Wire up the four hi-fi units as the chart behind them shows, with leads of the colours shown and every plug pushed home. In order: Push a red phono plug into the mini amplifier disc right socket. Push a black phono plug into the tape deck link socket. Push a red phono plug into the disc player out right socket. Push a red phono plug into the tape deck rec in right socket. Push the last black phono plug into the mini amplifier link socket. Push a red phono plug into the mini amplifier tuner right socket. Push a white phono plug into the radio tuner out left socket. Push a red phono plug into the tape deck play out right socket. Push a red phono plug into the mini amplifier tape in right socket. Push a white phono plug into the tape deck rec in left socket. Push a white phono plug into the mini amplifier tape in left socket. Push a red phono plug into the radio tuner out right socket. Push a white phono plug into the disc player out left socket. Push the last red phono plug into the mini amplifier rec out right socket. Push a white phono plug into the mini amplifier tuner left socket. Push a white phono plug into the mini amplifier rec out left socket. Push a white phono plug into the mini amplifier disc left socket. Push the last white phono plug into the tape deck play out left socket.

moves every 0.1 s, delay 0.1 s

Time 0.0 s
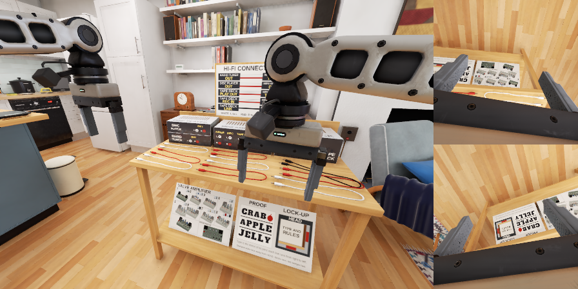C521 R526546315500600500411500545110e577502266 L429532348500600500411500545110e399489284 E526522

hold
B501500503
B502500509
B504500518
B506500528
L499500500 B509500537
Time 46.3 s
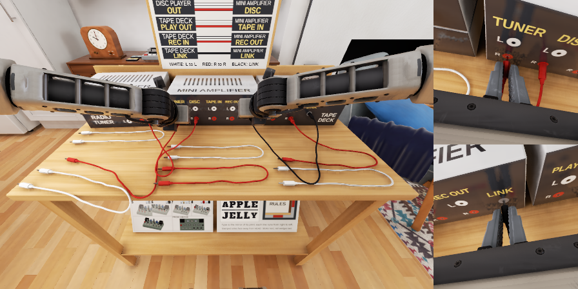C540 R528569372500567574600500500011e588510298 L466574373500567575600500500011e408512297 E499541

R500500512 L500500512
R500500511 L500500511
R500500511501500501500 L500500511
R500500508 L500500508
R501500505 L500500505
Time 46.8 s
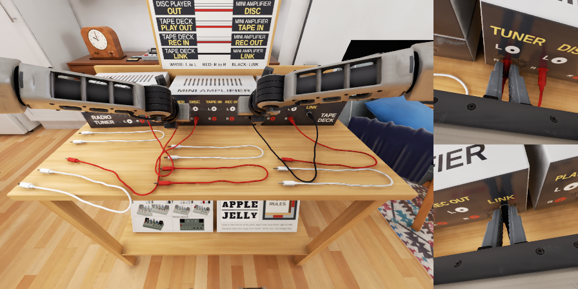C540 R528569375500568573600500500011e586509299 L466574376500567574600501500011e410513298 E499541

R501500502 L500500502
R501500501 L500500501
hold
hold
R500500501501500500510 L500500501501500500510
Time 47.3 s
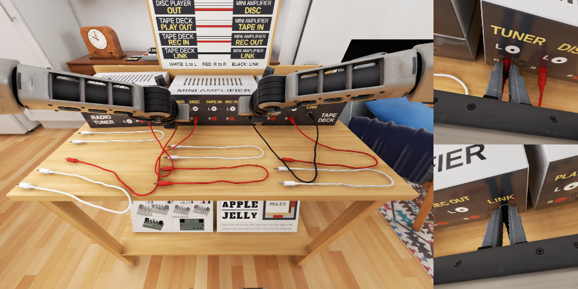C540 R528569375499568574600500500011e587509298 L466574375500567574600500500011e409513298 E499541

hold
R500500500 L500500500
R500499498500499500500 L500499498500499500500
R498494494500493500500 L498492496500493500500
R494489489500486500500 L497484494500487500500
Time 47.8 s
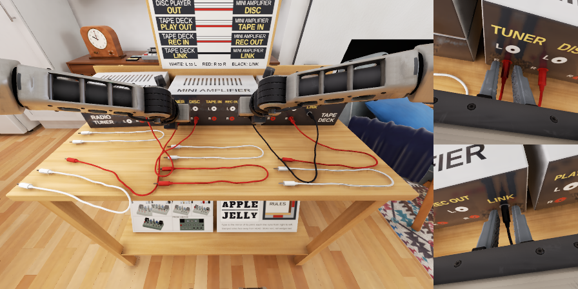C540 R528569374498567574600500502021e588509298 L466574375498566575600500502021e409513297 E499541

R489488482500482500500 L492476488500485500500e506482498
R484489476500481500500 L485471482500485500500
R480491474500481500500 L476470475500484500500
R479494473500481500500e507493492 L470474471499484500500
R478496473500482500500 L466479469499484500500
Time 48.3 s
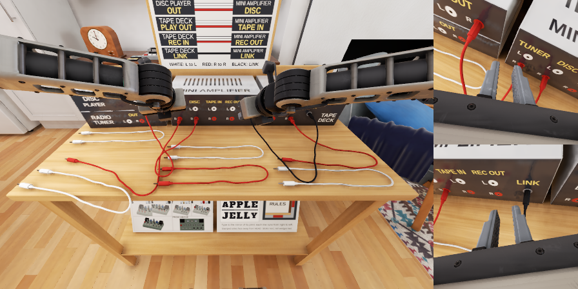C540 R520563363474567569594500535021e595507292 L458560365478566572596500529021e409505295 E499541

R478497473500482500500 L464484468499484500500
R477498474499481500500 L462489467500484501500
R477499474499481500500 L461491466500484501500
R477500473500482500500 L461494466499484500500e479496479
R477501473500482500500e497494499 L461497467499484500500e479498479
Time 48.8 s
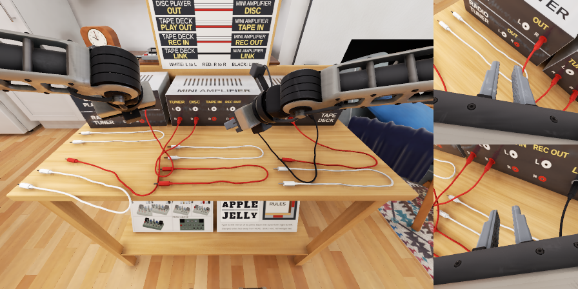C540 R508562348452567556576500565021e598505290 L438552348458566562583500556021e398501285 E499541

R477502474500481500500e495493501 L460499467499484500500e479502479
R477502474500481500500e494494502 L460502467499484500500e478506478
R477503474500482500500 L460504467500484500500e479509477
R477504474500482500500 L460507467500484500500e479511476
R477505474499481500500 L461510467499484501500
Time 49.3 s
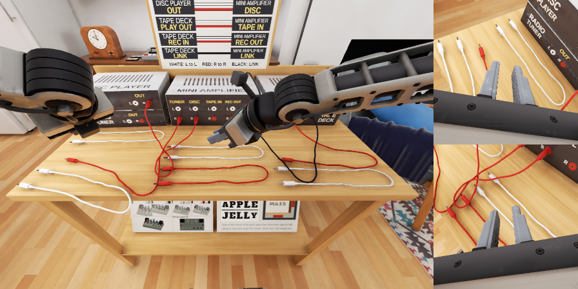C540 R495563334436567537549500587021e595502290 L417553330443567548563499577021e386502273 E499541

R477506474499481500500 L462513468499484501500
R477507474500481500500 L463517469500484500500
R478508474500481500500 L464521470500484500500
R478510475500481500500 L470527474499484500500
R479513476500482500500 L476531480499485500500
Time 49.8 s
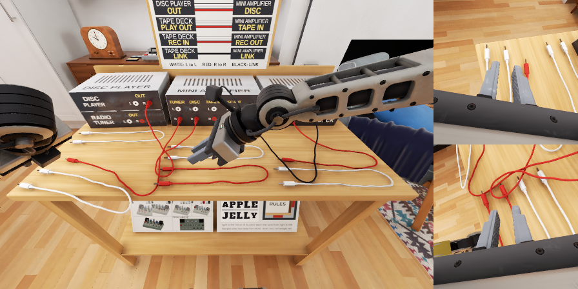C540 R483567320427568512516500599021e590507296 L396562313431567528538500592021e375513260 E499541

R484515482500485501500 L485529488500487501500
R490515488500488501500 L493523494500490501500
R495510494500493500500 L498513498500495500500e503499507
hold
hold
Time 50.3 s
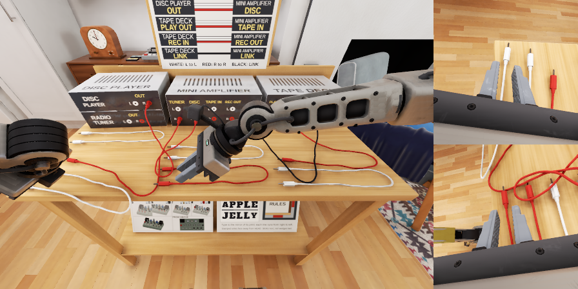C540 R477574313426567496494500600021e586518301 L391574309427567516521500598021e374517260 E499541

hold
R487502499500501500500 L488502503
R475505498 L477505505
R473512498500501500500 L475513505
R480518499500502500500 L481517505e496511491
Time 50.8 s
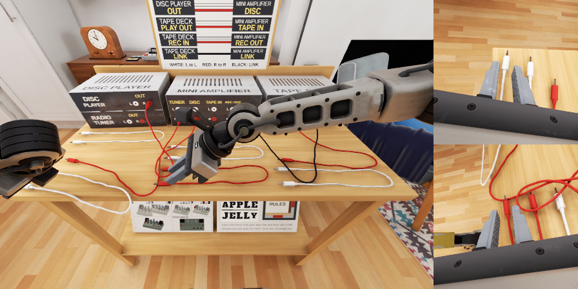C540 R469576312426567496496500600021e577518304 L383576310427567516521500598021e372520255 E499541

R489517499 L490516503e499511498
R497511500 L497512501e500508501
R501505500
R500502500
L500503500
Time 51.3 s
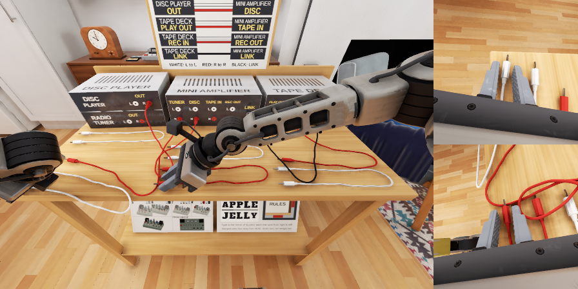C540 R466581312426567498497500600021e573518306 L381581311427566516521500598020e372523254 E499541

hold
R500502500500500500479 L500503500499500499480
hold
R500502500 L500503499
R500502500500500499500
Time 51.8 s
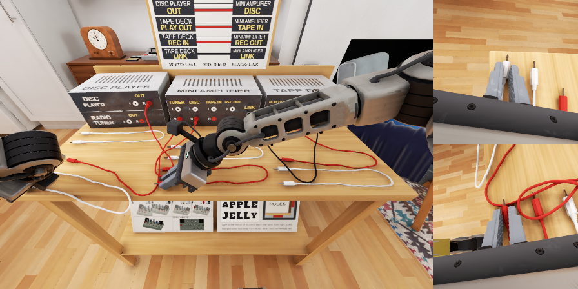C540 R466581312426567498497500600010e573518306 L381581312427567516521500598011e372523254 E499541

hold
hold
R504493501500506499500 L503494499499505500500
R508485503500513499500 L507486499499510500500
R514474504500515500500e507462487 L511475501500512500500
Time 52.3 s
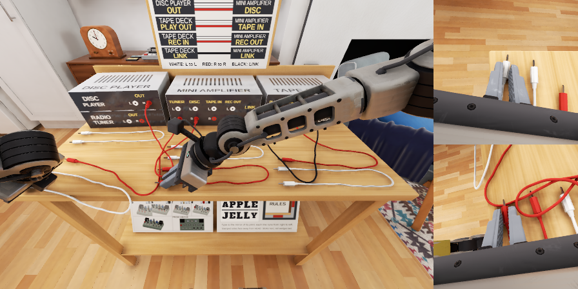C540 R467579313426568503504500600010e573514305 L382579311428567519526501597011e372523253 E499541

R522467506499516500500 L516469504500513500500
R531462512499518501500 L520465508500514500500
R536463516500519500500 L521465512500515500500
R539468521500519500500e535485476 L521468517500515500500
R542473524500518500500e533487474 L522472521500515500500
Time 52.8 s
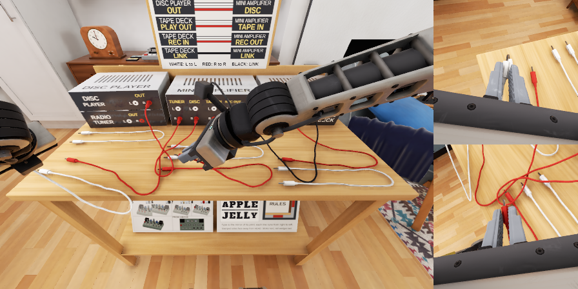C540 R482561319431567526535500594010e585500296 L391562315435567537550501586011e371522249 E499541

R544478526500518500500e531494475 L523476526500515500500
R545483528500518499500e528499477 L524480530501515500500
R546488530500518499500e525500478 L523486532501515500500
R546492531500518500500e522502480 L523491534500515499500
R546496532500519500500e519505484 L522496536500515499500
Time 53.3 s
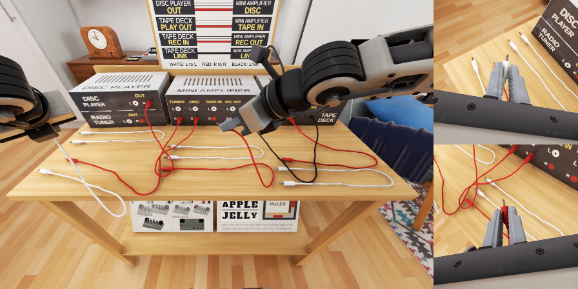C540 R507551333444567548565500576010e602497282 L404551330448567554572501569011e374514257 E499541

R546499533500519500500e515507487 L521500537500515500500
R545504533500518500500e512508490 L519506537501515500500e509494516
R545508533500518500500e509509494 L517512537501515500500e508497515
R544513533500518499500e506508498 L516517535501515500500
R542519533500518499500e504512503 L514523533500515500500
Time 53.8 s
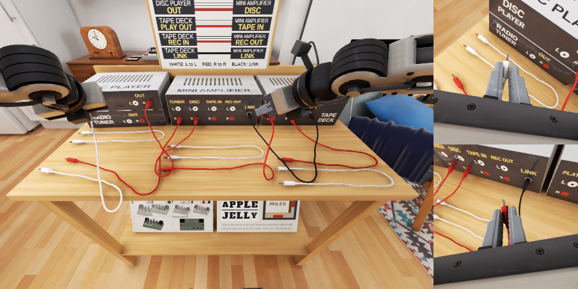C540 R531553351463567564587500550010e610501276 L415553350465567566588501547011e379510267 E499541

R538525531500518500500e503521508 L512527530500515500500
R533532529500519500500e500523512 L509532526500515499500
R526535524501519500500e494519516 L506535520500515499500
R515533517501518500500 L503535514501515500500
R507525511500516500500 L502528510501514500500
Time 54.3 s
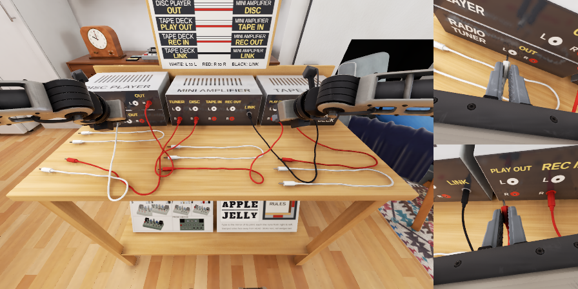C540 R549569366487567573598500517010e610511280 L421569365485567573598501520011e382515273 E499541

R503515507500514500500 L500518507500511500500
R501507505500509500500 L499508504500507500500
R500503502500504500500
hold
hold
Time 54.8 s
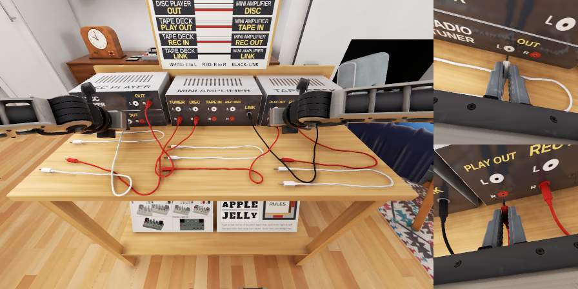C540 R551575369500567574600500500010e605514287 L421576367495566575600501506011e380519272 E499541

L500500500
hold
R500500501 L500500502
R500500504 L500500506
R501500508 L500500509
R501500509 L500500509
R500500507 L500499507
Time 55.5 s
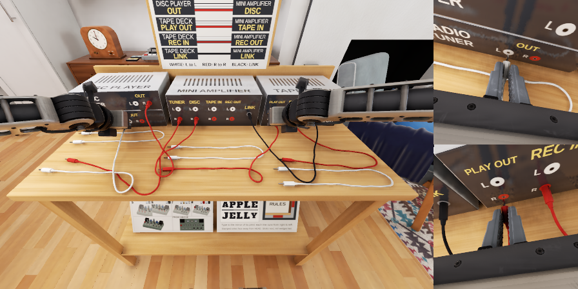C540 R551575371500567574600500500010e604514288 L421576370495567574600501506011e382519274 E499541

L500499505
hold
hold
R499500506 L500500506
R499500510 L500500510
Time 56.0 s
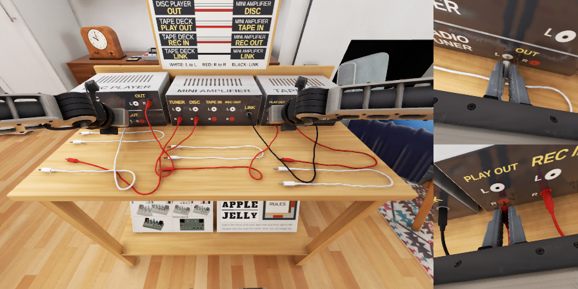C540 R551575373500568574600500500010e604514289 L421576371495567574600501507011e382518275 E499541

R499500512 L500500511
R499500511 L499500511
R500500511e496499503 L500500511
Re496496502 L500500508
R500500504 L500500505e501499501
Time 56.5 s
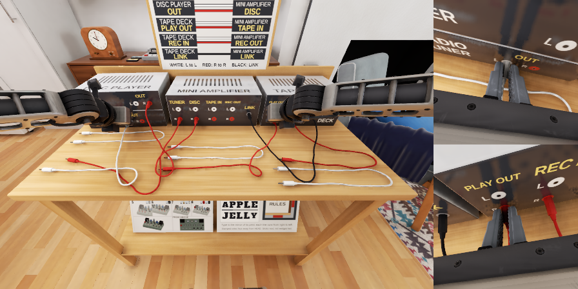C540 R551575376500568573600500499010e602514290 L421576374495568574600501507010e384518278 E499541

R499500501 L500500502e499498498
L500500501e499498498
hold
hold
R500500501501499500510 L501500501501500500510
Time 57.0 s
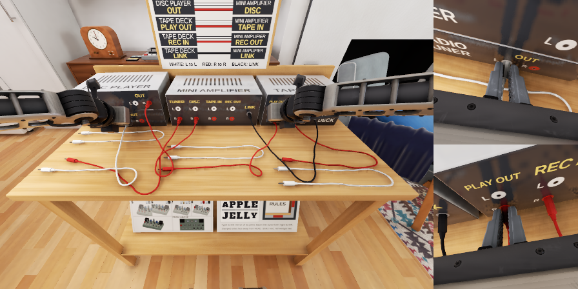C540 R551574375500568574600500499010e602513290 L421576373495567574600501506010e384517277 E499541

R500500500
R500500499500500500500 L500501499
R500499498500499500500 L500499498500499500500
R499493496500492500500 L500493497500492500500
R500487491500484500500 L502485494500485500500
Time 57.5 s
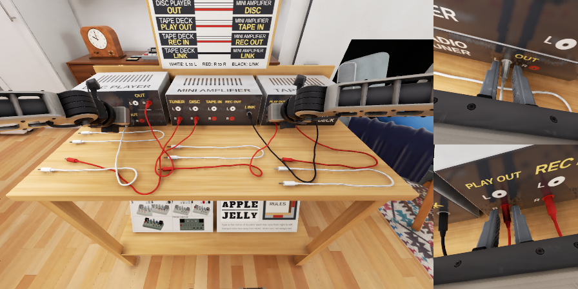C540 R551574374498567574600500502020e602513289 L421575373493567574600500508020e384517276 E499541

R501484483500481500500 L508477488500481500500
R501483477500480500500 L514473482500480500500
R501485474500480500500e524502471 L521475478500480500500
R501488472500480500500e523508471 L525480476499480500500
R502492471500480500500e520507471 L528484475499480500500
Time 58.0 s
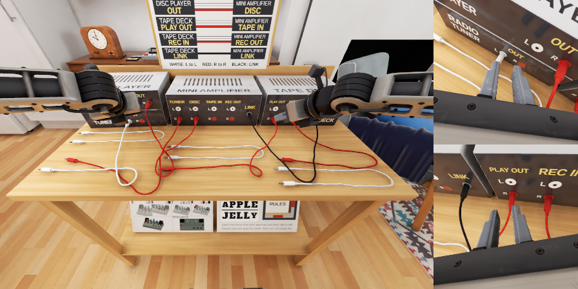C540 R551566363473567569593500537020e614512276 L428563364469566568591500542020e389512282 E499541

R502493470500480500500 L529487474500480501500
R502494469499480500500 L530491474500480501500e536486523
R502496469499480500500 L531493474499480500500
R502498469500480500500 L531495474499480500500e540490520
R502499469500480500500 L532498475500481500500e544487517
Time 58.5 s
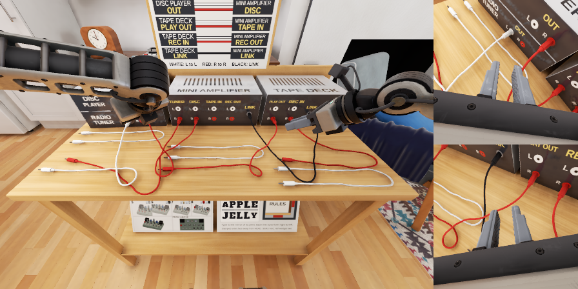C540 R552562347449567554573500568020e623517261 L444557350446567551569500572020e406505293 E499541

R503500468500480500500 L532500475500481500500e547482512
R503502468500480500500 L532502475499480500500e550483509
R503504469500480500500 L532504475500480500500e550486506
R503504469500480500500 L532507476500481500500e549489503
R503506469500480500500 L531511476500481500500e548493500
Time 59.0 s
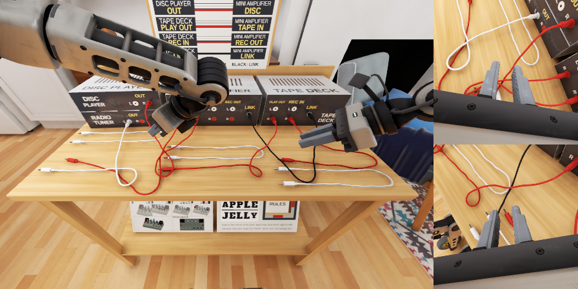C540 R554563330433567533544500590020e627524250 L461559337431567529539500592020e432497300 E499541

R503509470500480499500 L530515477500480500500e546498499
R503512472500480499500 L527520479500480499500e543503498
R502515474500480500500 L523525482500481499500e538508499
R502519480499483500500 L516525488500484500500e526514502
R501519488499488500500 L508522494499488500500e514517505
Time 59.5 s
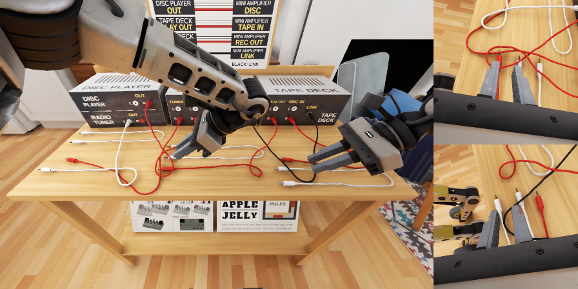C540 R555569314426567507509500600020e628527246 L475569325425567503503500600020e456497299 E499541

R500512494500493500500 L502513498499493499500
hold
L500500500
hold
L499500499500501500493
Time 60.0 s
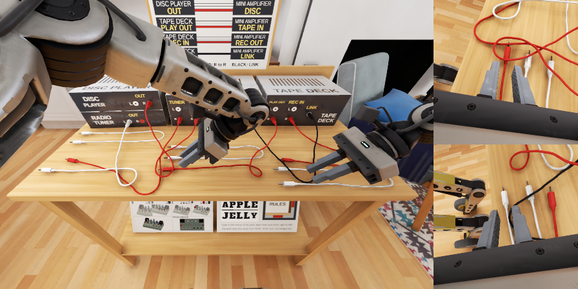C540 R555574312426567500500500600020e628527248 L476574324426567495494501600020e460502300 E499541

L491500495
L483501491
R500500500 L480503488
L481505488
L483509490
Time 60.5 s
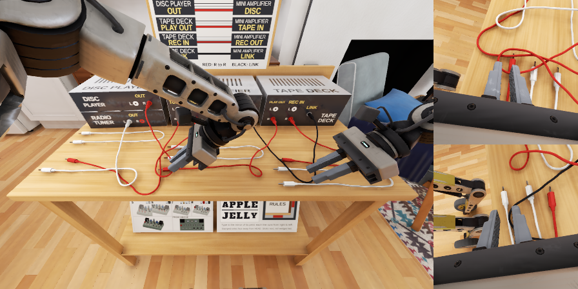C540 R555574312426567500500500600020e628527248 L470575320426567496495501600013e455499300 E499541

L486513492
L492514495
L497511498
L500506500
L501502500
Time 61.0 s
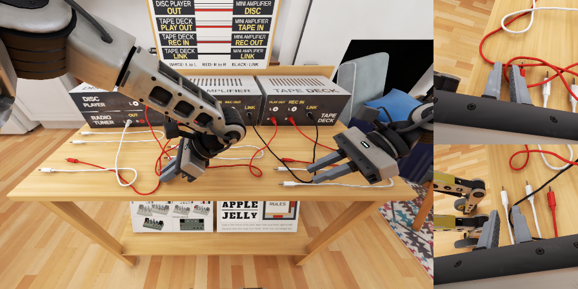C540 R555574312426567500500500600020e628527248 L464581317426567496495501600013e451500301 E499541

hold
hold
L500500500500500500486
hold
hold
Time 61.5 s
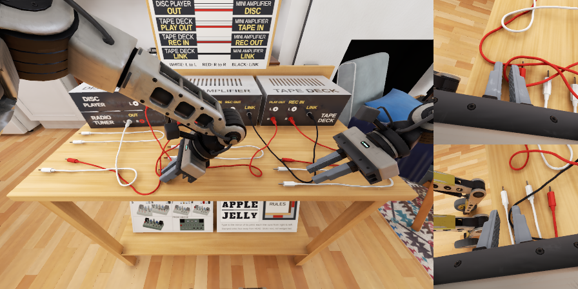C540 R555574312426567500500500600020e628527248 L465581317426567496495501600003e451500301 E499541

hold
hold
hold
L494492502500502500500
L487485504500504500500
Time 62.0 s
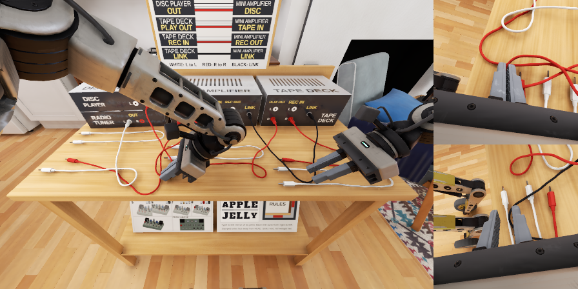C540 R555574312426567500500500600020e627527248 L464581317426567496495501600003e451500301 E499541

L480487505500505500500
L476494507500505500500
L474502508500505500500
L475507507500505501500
L483510505500504501500
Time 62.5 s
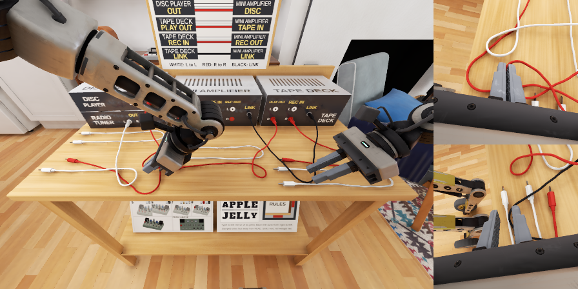C540 R555574312426567500500500600020e628527248 L453577321426567503505501600003e442495299 E499541

L491511502500503500500
L497507501
hold
hold
hold
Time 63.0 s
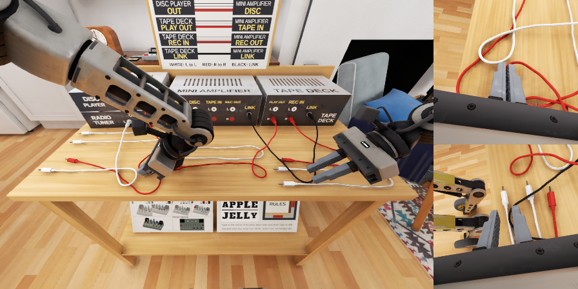C540 R555574312426567500500500600020e628527248 L449581322426567506508501600003e439496300 E499541

L500500500500500500517
hold
hold
hold
L501496500
L504488500500498500500
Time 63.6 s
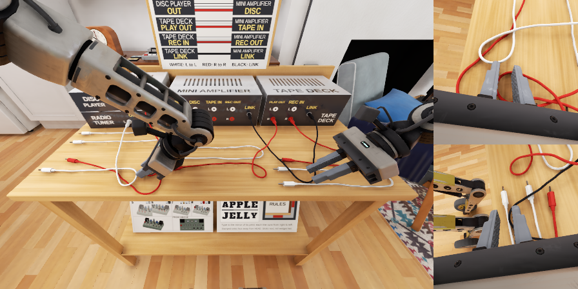C540 R555574312426567500500500600020e628527248 L449581322426567506509501600020e439496300 E499541

L512481501500496500500
L525477503500496500500
L535479503500496500500
L540485503500496500500
L542494504500496500500
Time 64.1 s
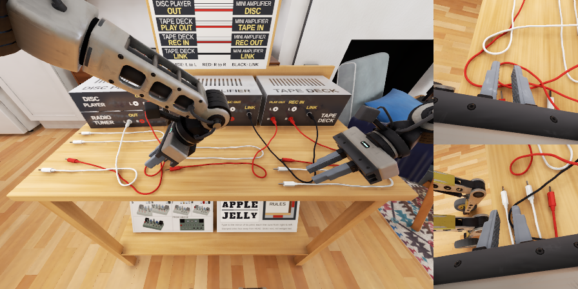C540 R555574312426567500500500600020e628527248 L459571323426567502503501600020e445494299 E499541

L542501504500496500500
L537507503500496500500
L526512502501497500500
L515511501
L506506501
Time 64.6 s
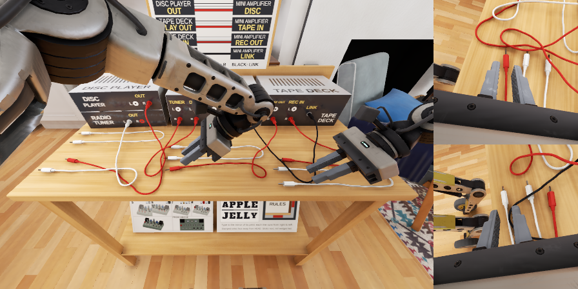C540 R555574312426567500500500600020e627527248 L479572324426567496495501600020e462501300 E499541

L501502500500500500500
hold
L499500500
hold
hold
L499499501
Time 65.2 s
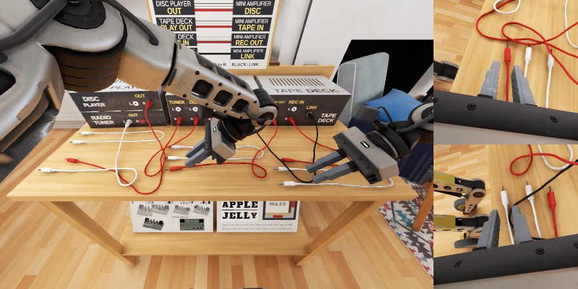C540 R555574312426567500500500600020e628527248 L480574324426567496495500600020e463503300 E499541

hold
hold
hold
R487502500 L488503500500499500500
R475505499 L476506500500498500500
R473512499 L475512500500497500500
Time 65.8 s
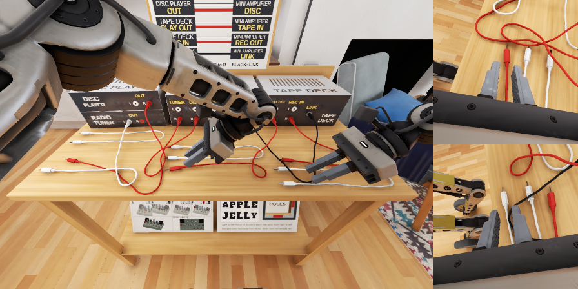C540 R553574312426567500500500600020e627526249 L478574325426567496494500600020e461502300 E499541

R479518499 L482517499500497500500
R489517500 L490517500500498500500
R496511500 L496512500500498500500
R500505500
hold
